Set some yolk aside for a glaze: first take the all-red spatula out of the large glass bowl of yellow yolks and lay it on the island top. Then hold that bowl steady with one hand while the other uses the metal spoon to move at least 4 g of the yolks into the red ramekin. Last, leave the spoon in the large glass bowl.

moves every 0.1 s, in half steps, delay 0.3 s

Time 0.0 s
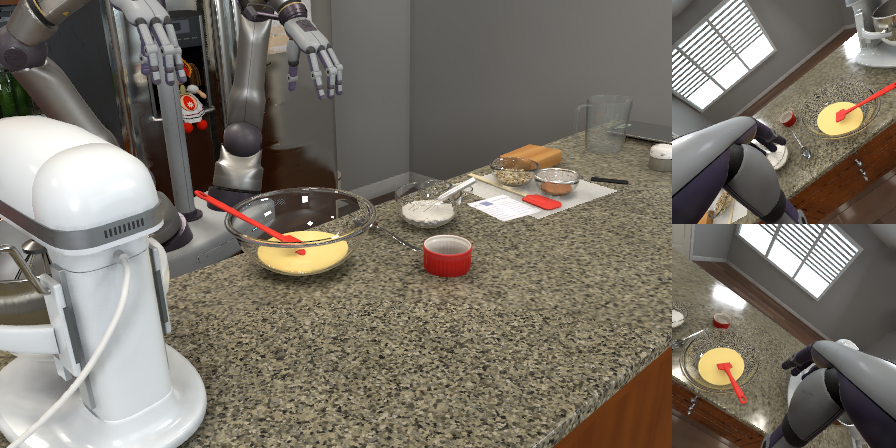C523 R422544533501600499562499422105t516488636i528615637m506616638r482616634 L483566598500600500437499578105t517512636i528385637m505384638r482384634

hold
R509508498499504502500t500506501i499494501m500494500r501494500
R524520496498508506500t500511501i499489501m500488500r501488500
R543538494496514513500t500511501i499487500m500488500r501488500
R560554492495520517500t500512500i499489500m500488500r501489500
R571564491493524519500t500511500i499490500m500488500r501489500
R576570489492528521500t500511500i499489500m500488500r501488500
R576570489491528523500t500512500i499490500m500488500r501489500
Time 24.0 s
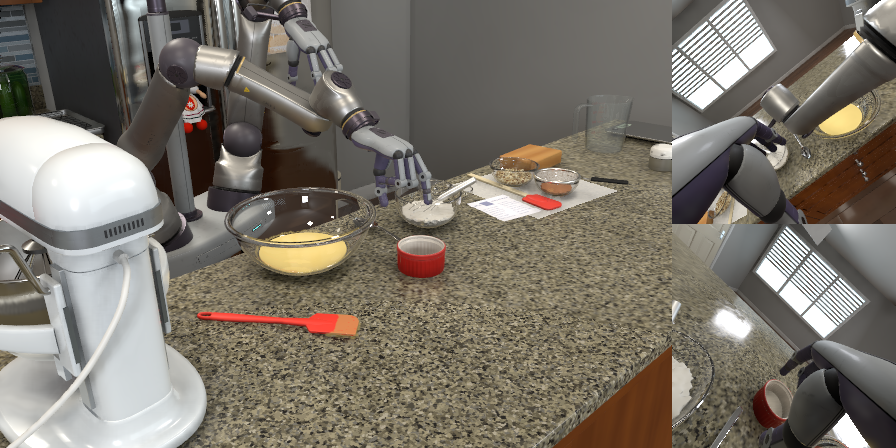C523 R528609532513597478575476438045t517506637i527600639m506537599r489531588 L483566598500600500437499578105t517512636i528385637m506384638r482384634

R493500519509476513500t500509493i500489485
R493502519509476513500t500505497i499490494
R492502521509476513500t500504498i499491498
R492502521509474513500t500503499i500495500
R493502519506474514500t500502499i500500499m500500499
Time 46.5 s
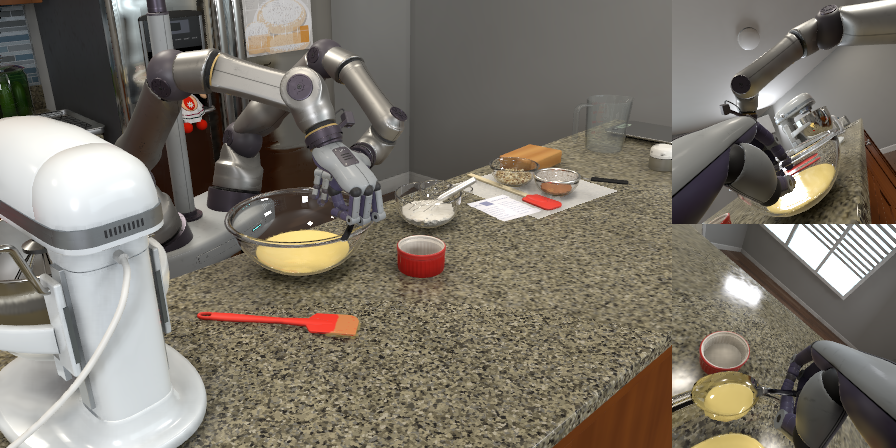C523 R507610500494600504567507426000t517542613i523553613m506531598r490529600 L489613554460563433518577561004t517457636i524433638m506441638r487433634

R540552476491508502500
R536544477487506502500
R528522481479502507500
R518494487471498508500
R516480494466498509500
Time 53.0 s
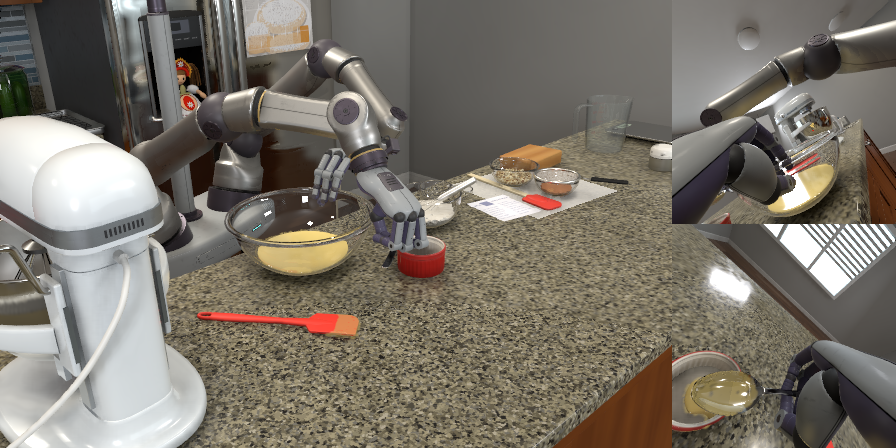C523 R521618493492600498564503423000t517542613i523553613m505531598r490529600 L489613555460563433518577561004t517457637i524433638m505441638r487433634

R404484522493496502500
R402486522484498506500m500499501
R402486524477498508500
R405486527473496509500
R407490525473496509500
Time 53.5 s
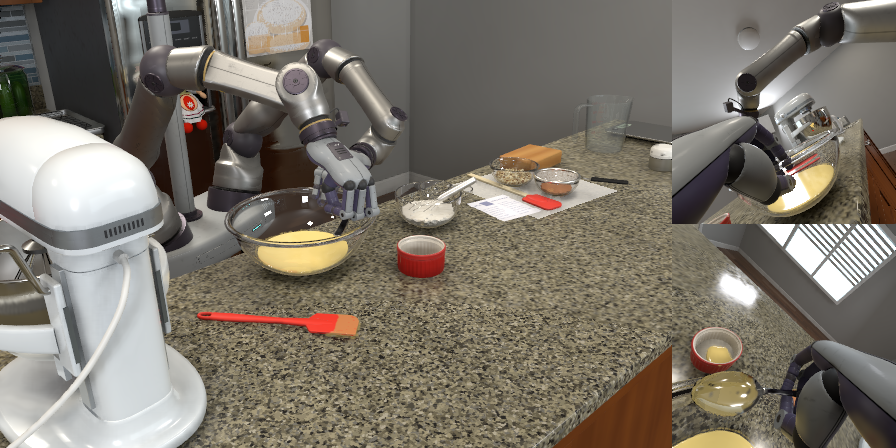C523 R500607500493600496568502427000t517542613i523553613m506531598r490529600 L489613555460563433518577561004t517457637i524433638m506441638r487433634

R431508524477498508500
R457530521482500505500
R482550520484500504500
R499562518489500503500m500500502
R506564516493500504500
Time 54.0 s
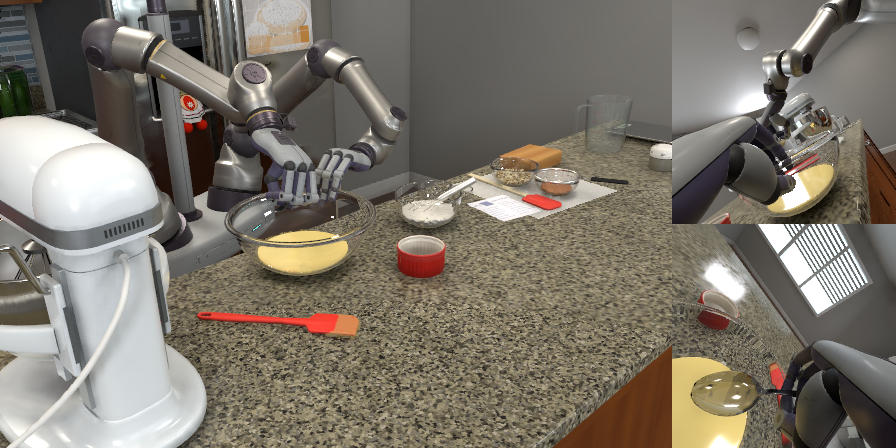C523 R475604506487595472570489430000t517542613i523553613m506531598r490529600 L489613555460563433518577561004t516457637i524433638m506441638r487433634

R504556514
R502550513
R503546511502500499500
R504542509504500499500
R502534507504500499500
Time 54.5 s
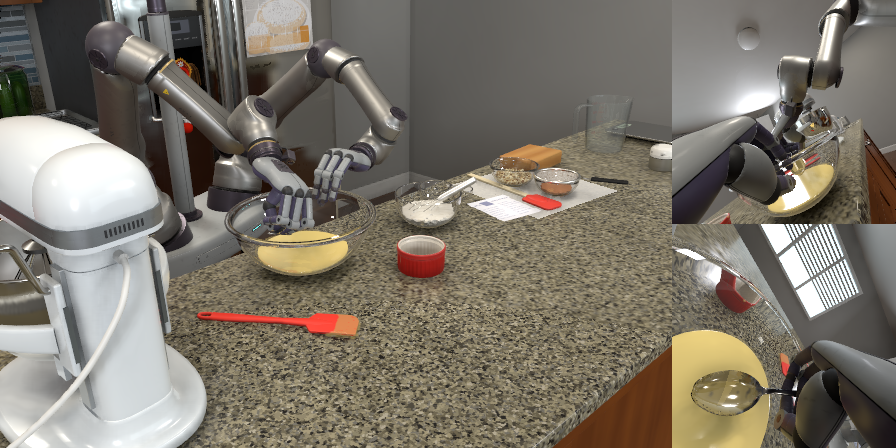C523 R473619510484591463571484431000t517542613i523553613m505531598r490529600 L489613555460563433518577561004t517457637i524433638m506441638r487433634

R501520504
R499502502502500499500m500499501
R499470502516500496500
R499442504529500494500
R502428507536500492500
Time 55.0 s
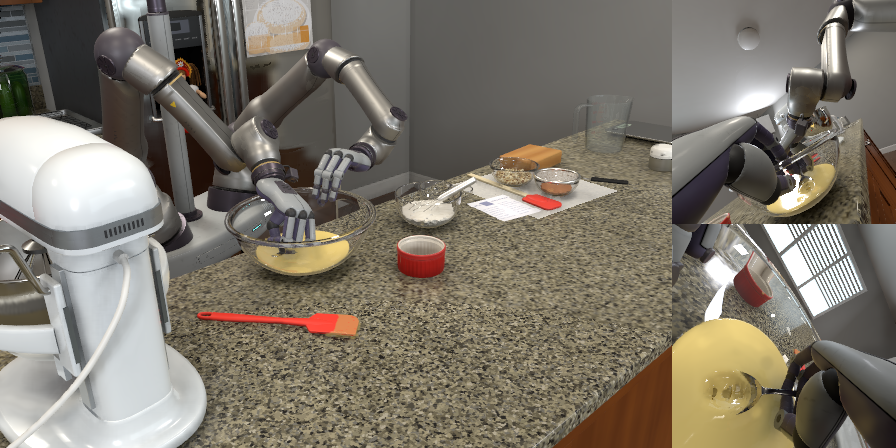C523 R474629513485592465571485431000t517542613i523553613m505531598r490529600 L489613555460563433518577561004t517457637i524433638m505441638r487433634

R502432509536500492500
R499444502536500492500m500500502
R499460496531500492500
R500478494520500495500
hold
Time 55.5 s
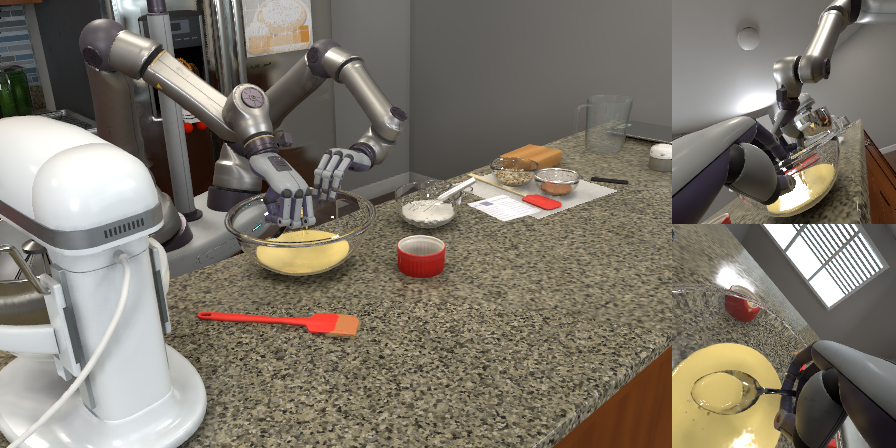C523 R474616514490599488570498428000t517542613i523553613m505531598r490529600 L489613555460563433518577561004t517457637i524433638m505441638r487433634

hold
hold
hold
hold
hold
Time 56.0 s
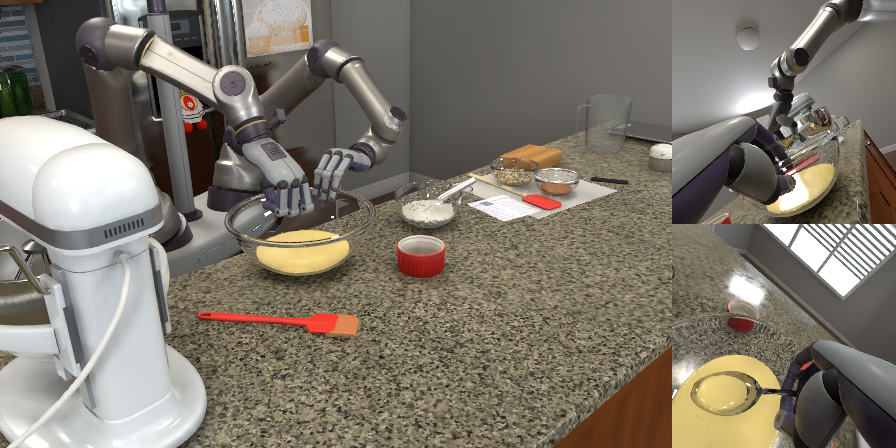C523 R474610514494600503570506429000t517542613i523553613m505531598r490529600 L489613555460563433518577561004t517457637i524433638m505441638r487433634

hold
hold
hold
hold
hold
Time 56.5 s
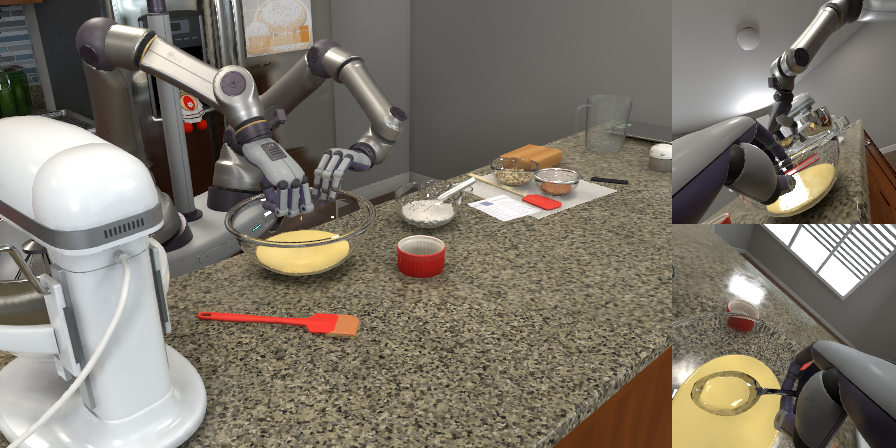C523 R474610514494600503570506429000t517542613i523553613m505531598r490529600 L489613555460563433518577561004t517457637i524433638m505441638r487433634

hold
Rm500499501
hold
R509500498
R521500492
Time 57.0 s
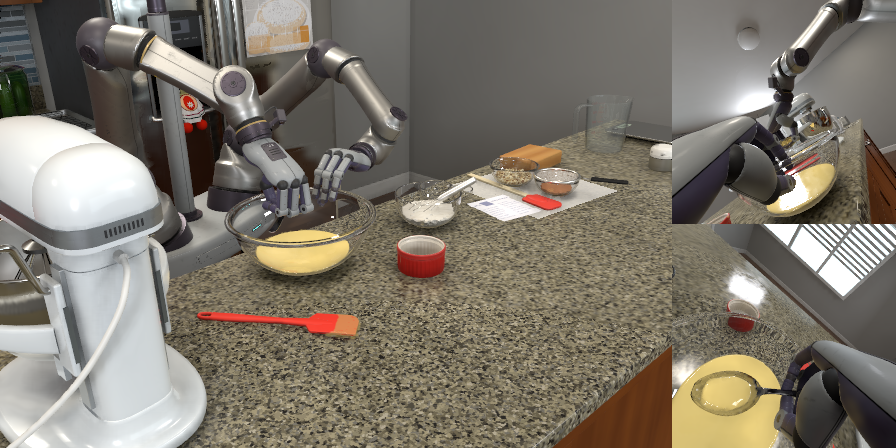C523 R474610514494600503570506429000t517542613i523553613m505531598r490529600 L489613555460563433518577561004t517457637i524433638m505441638r487433634

R540500484
R557498477500502500500
R567498471m500500502
R569498470500502500500
R571500470500502500500
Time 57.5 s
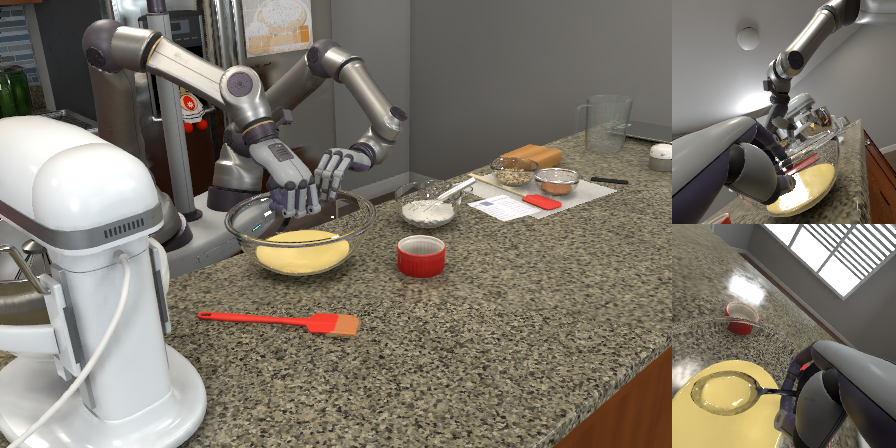C523 R479610512494600503570506429000t517542613i523553613m505531598r490529600 L489613555460563433518577561004t517457637i524433638m505441638r487433634

R573500471500504500500
R571498470
R573498471
R569502470498502499500
R569506470498504499500
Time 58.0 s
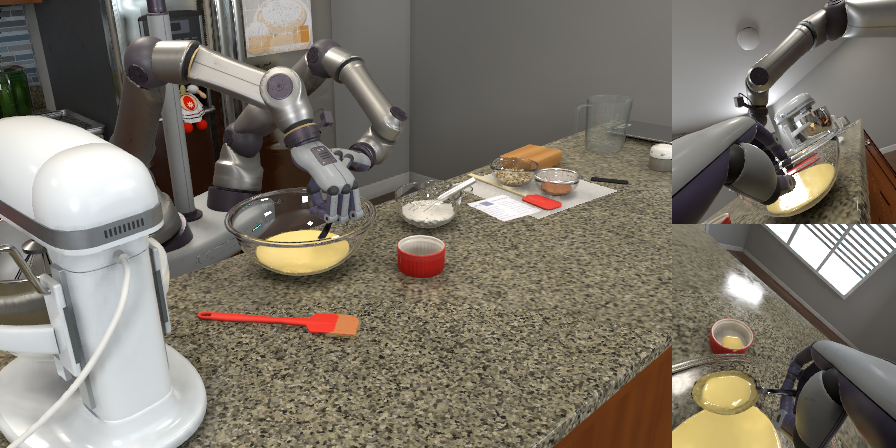C523 R498610504494600504568507427000t517542613i523553613m506531598r490529600 L489613555460563433518577561004t517457637i524433638m505441638r487433634

R560522472498506499500
R549542475496506499500
R541550474494508500500
R538548476489508501500m500499501
R533532480482504505500
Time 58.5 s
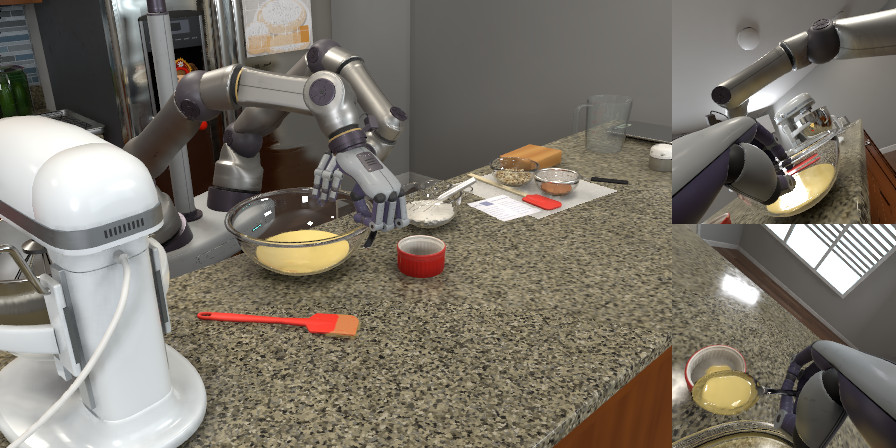C523 R516612496493600504566507425000t517542613i523553613m506531599r490529600 L489613555460563433518577561004t517457637i524433638m505441638r487433634

R521502485473500507500
R517484490466498509500
R517478492466496511500
R515480498466494511500
R511478499464494508500
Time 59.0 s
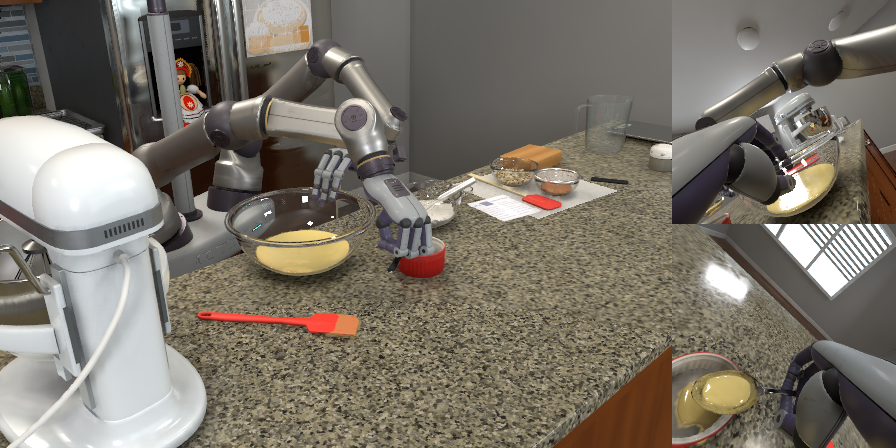C523 R524622490490599490562499422000t517542613i523553613m506531598r490529600 L489613555460563433518577561004t517457637i524433638m505441638r487433634

R510472503464494508500m500500502
R509472507464494508500
R506470508465492507500 Lm500505497r500500501
R504470509467492505500
R504476509474494505500
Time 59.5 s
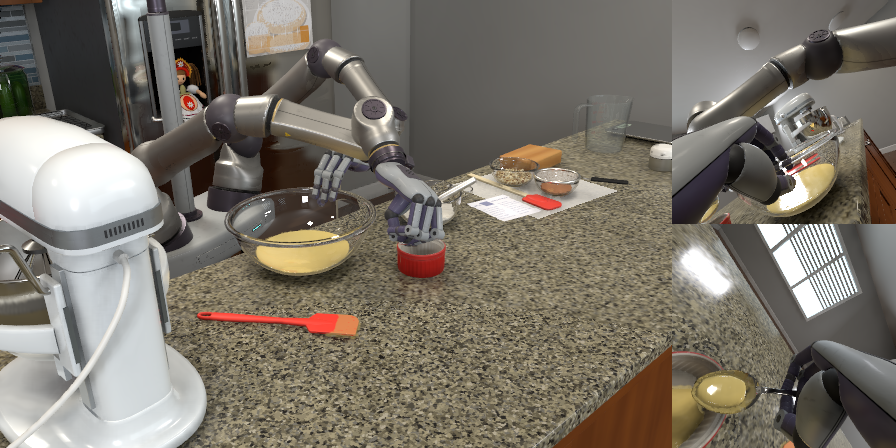C523 R528615488482589458567480429000t517542613i523553613m506531598r490529600 L489613555460563433518577561004t517457637i524433638m506441638r487433634

R502482507480494505500 Lr500502499
R503492505487496502500
R501496502
hold
hold
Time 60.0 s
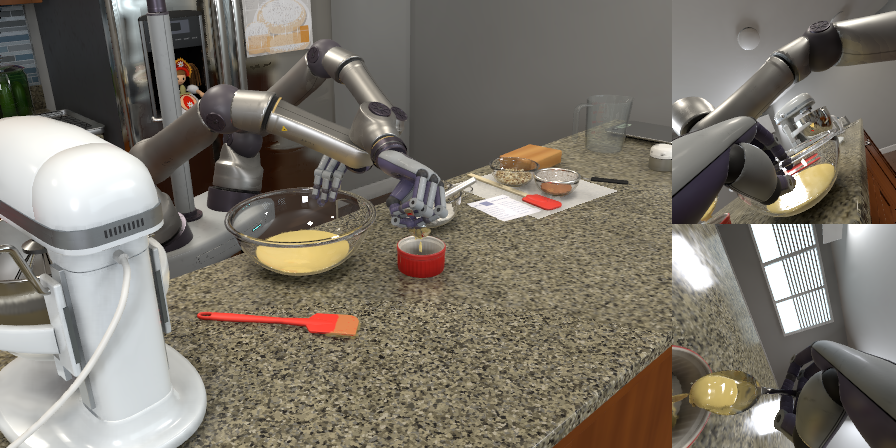C523 R529608490481573435573466441000t517542613i523553613m506531599r490529600 L489613555460563433518577561003t517457637i524433638m506441637r487432635

hold
hold
Rm500499501
hold
hold
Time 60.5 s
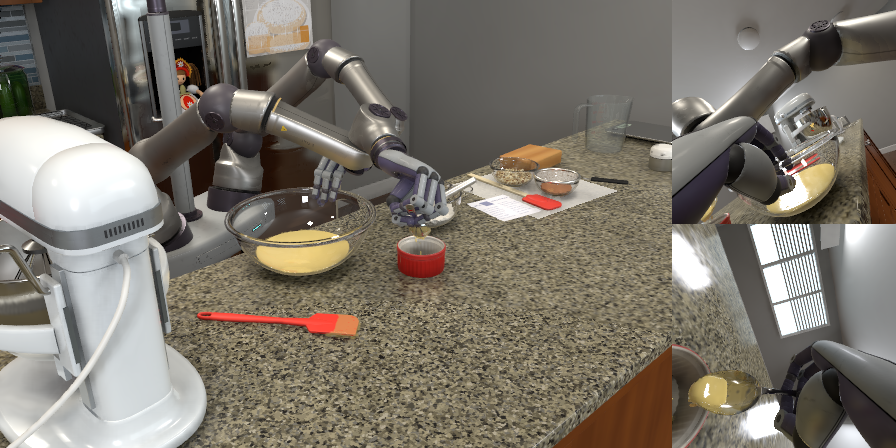C523 R529607490482572433573464442000t517542613i523553613m505531599r490529600 L489613555460563433518577561003t517457637i524433638m506441637r487433634

hold
hold
hold
hold
Rm500500502
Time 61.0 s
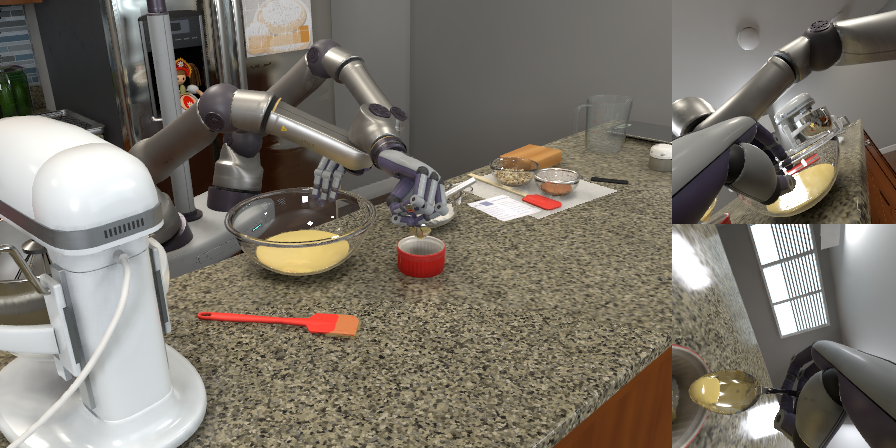C523 R529607490482572433573464442000t517542613i523553613m505531598r490529600 L489613555460563433518577561003t517457637i524433638m505441637r487433634

hold
hold
hold
hold
hold
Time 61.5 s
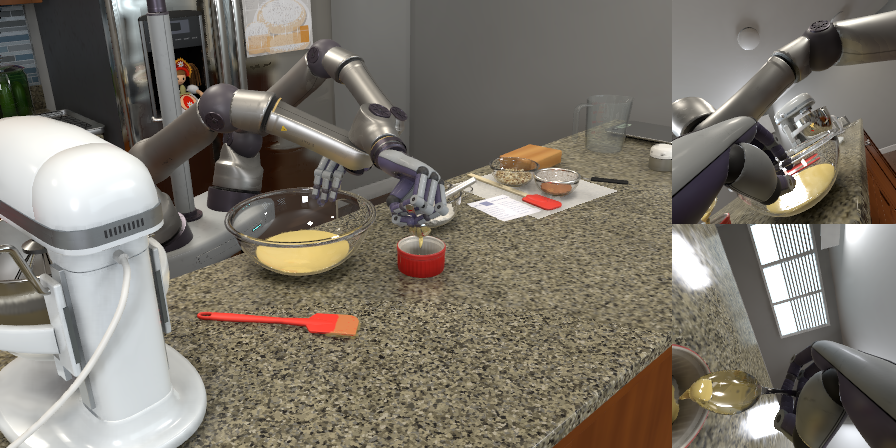C523 R529607490482572433573464442000t517542613i523553613m506531599r490529600 L489613555460563433518577561003t517457637i524433638m506441637r487433634

hold
hold
hold
Rm500499501
hold
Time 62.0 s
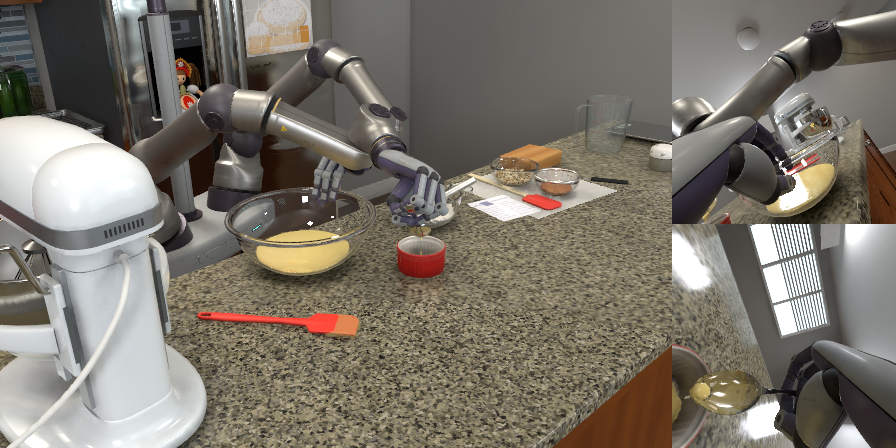C523 R529607490482572433573464442000t517542613i523553613m506531599r490529600 L489613555460563433518577561003t517457637i524433638m505441637r487433634

hold
hold
Lm500504498
hold
hold
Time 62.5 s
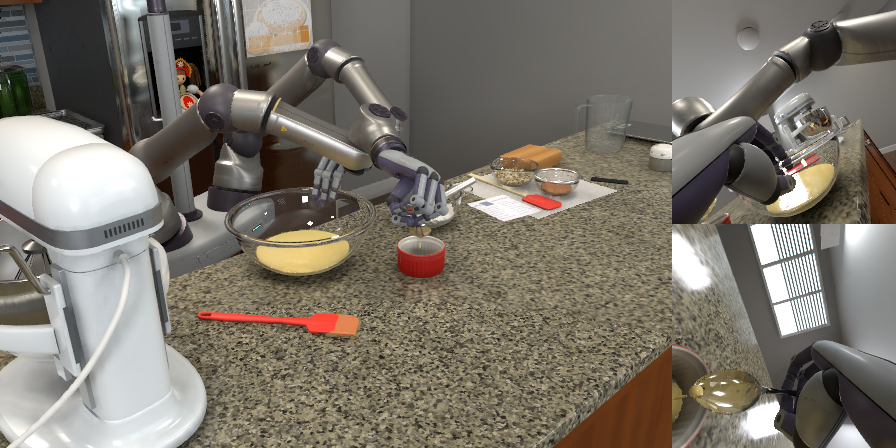C523 R529607490482572433573464442000t517542613i523553613m506531599r490529600 L489613555460563433518577561003t517457637i524433638m505441637r487433634

R498500499502500501500m500500502
R499506498506502500500
R497510495513504498500
R498520491522506496500
R496526491531506494500
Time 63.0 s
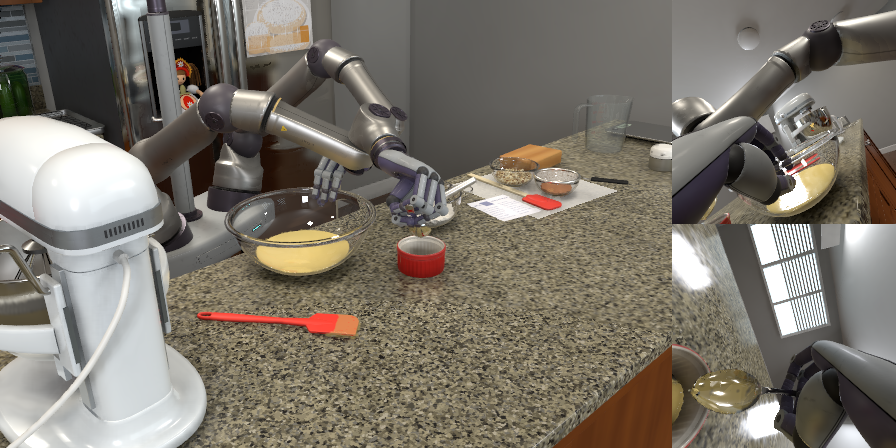C523 R529607490481572433573465442000t517542613i523553613m505531599r490529600 L489613555460563433518577561003t517457637i524433638m506441637r487433634

R496530491535506493500
R494528492536508492500
R493528496536508492500
R490522499534506491500
R487518502534504491500m500499501
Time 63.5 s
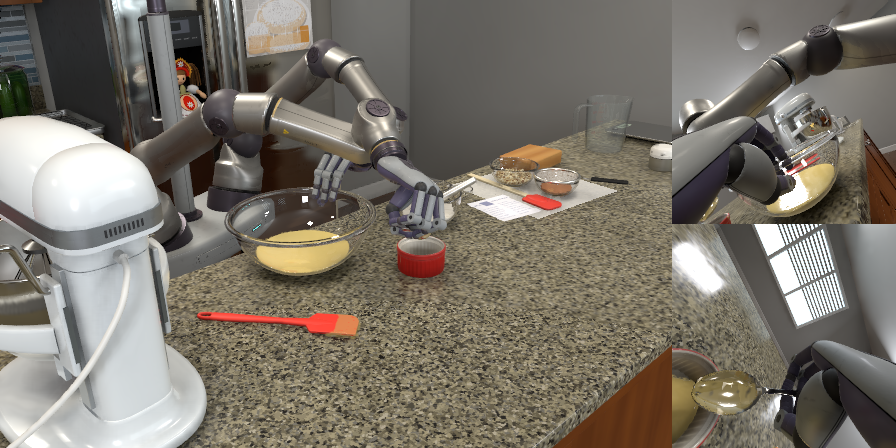C523 R528613488482586452569476431000t517542613i523553613m506531599r490529600 L489613555460563433518577561003t517457637i524433638m506441638r487433634

R484516506534504489500
R481508509534504489500
R475496514530502490500
R464470523521496493500
R450442529511492497500
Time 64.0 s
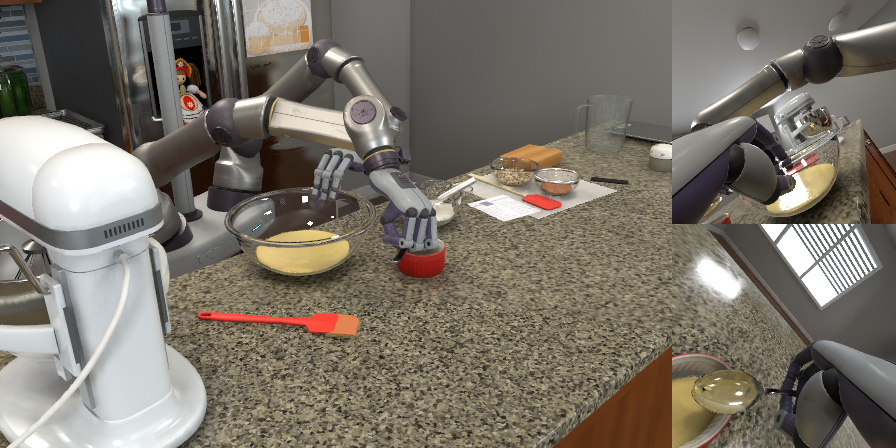C523 R525620490488598483563494423000t517542613i523553613m506531599r490529600 L489613555460563433518577561003t517457637i524433638m506441638r487433634

R435442529504492499500m500500502
R423458528499494502500
R414474525498494501500
R406482523493496502500
R400486521486498504500
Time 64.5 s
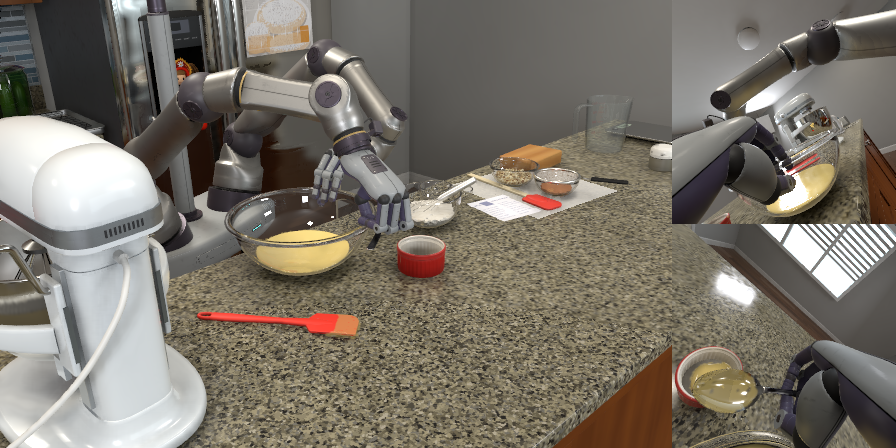C523 R514611496493600499566503425000t517542613i523553613m506531599r490529600 L489613555460563433518577561004t517457637i524433638m505441638r487433634

R404486524477496508500
R401486526473496509500
R409490526473498509500
R431508524475498507500
R457530521479498507500
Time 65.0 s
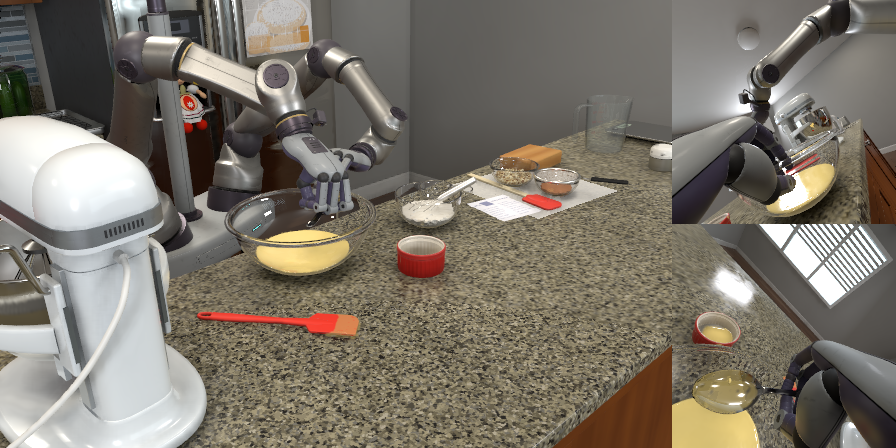C523 R489605502491599487569497428000t517542613i523553613m505531599r490529600 L489613555460563433518577561004t517457637i524433638m506441638r487433634

R482550520486500504500
R499562518491500504500
R504562516493500502500m500499501
R504556514496500501500
R504550514500500500500
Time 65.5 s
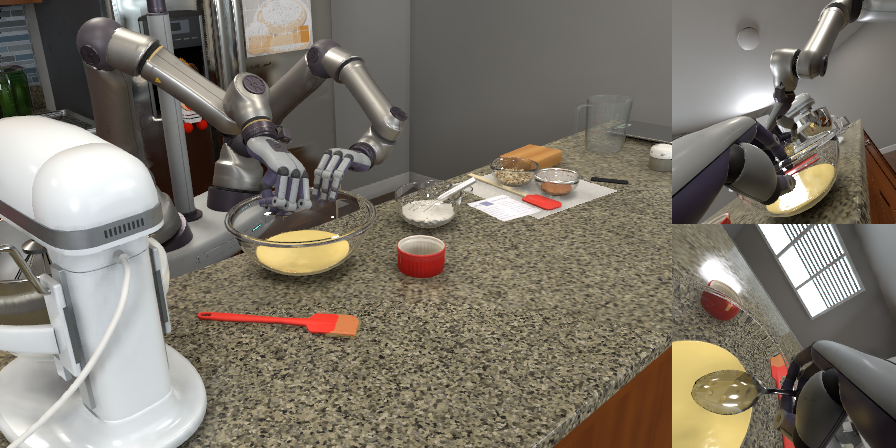C523 R473609508486593466571485431000t517542613i523553613m505531599r490529600 L489613555460563433518577561004t517457637i524433638m505441638r487433634

R504546509504500501500
R502542509504500499500
R502536509
R501522504m500500502
R500502500504500499500
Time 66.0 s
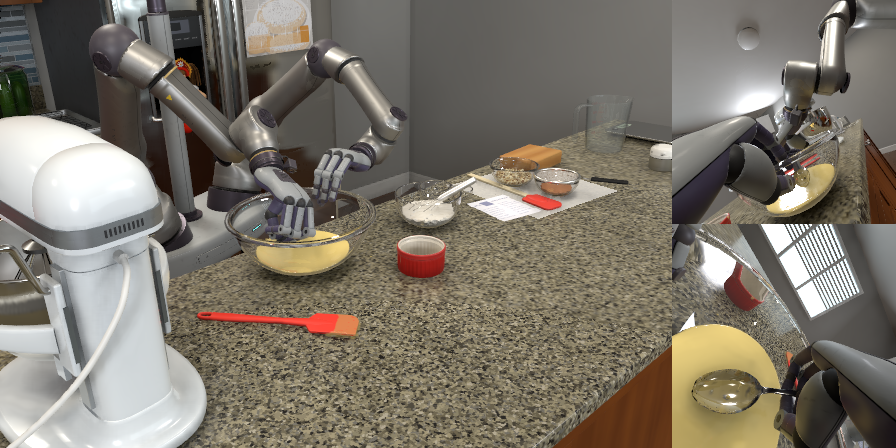C523 R474624511484592464571485431000t517542613i523553613m506531599r490529600 L489613555460563433518577561003t517457637i524433638m506441638r487433634

R499470502518500497500
R501440504529500494500
R502428509536500492500
R502432509536500492500
R500446500536500492500
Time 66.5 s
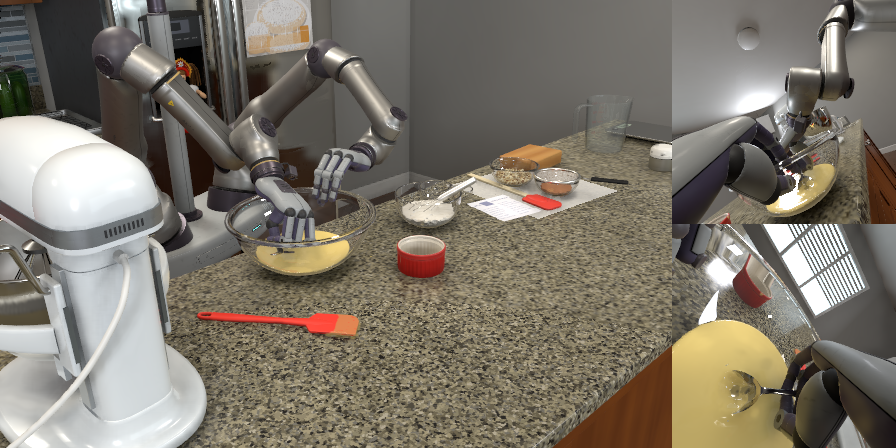C523 R474627513486594470570488430000t517542613i523553613m505531599r490529600 L489613555460563433518577561003t517457637i524433638m505441638r487433634

R497460495531500492500
R497478495520500497500
R501492498506500500500
R502500501
hold
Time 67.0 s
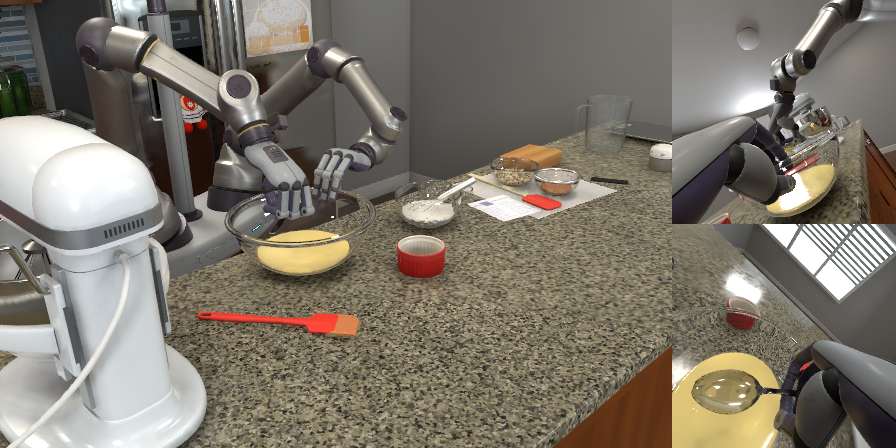C523 R474611514494600500570504429000t518542613i523553613m506531599r490529600 L489613555460563433518577561003t517457637i524433638m505441638r487433634

hold
hold
Rm500499501
hold
hold
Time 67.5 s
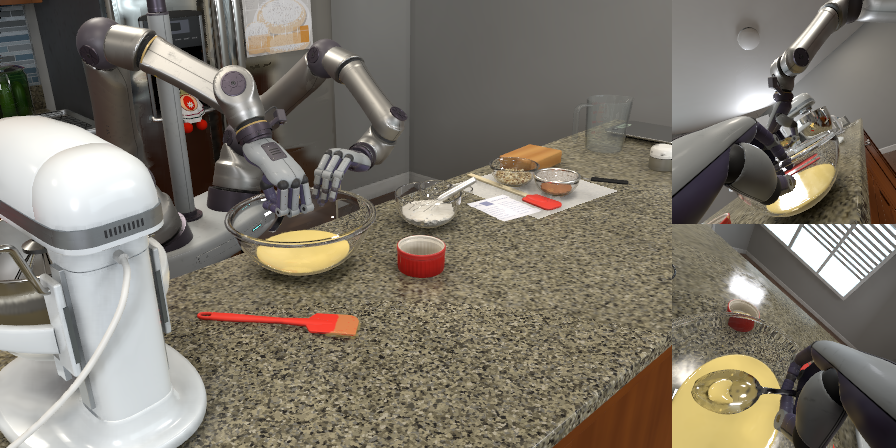C523 R474610514494600503570506429000t518542613i523553613m505531599r490529600 L489613555460563433518577561003t517457637i524433638m506441638r487433634

hold
Lm500503499
hold
Rm500500502
hold
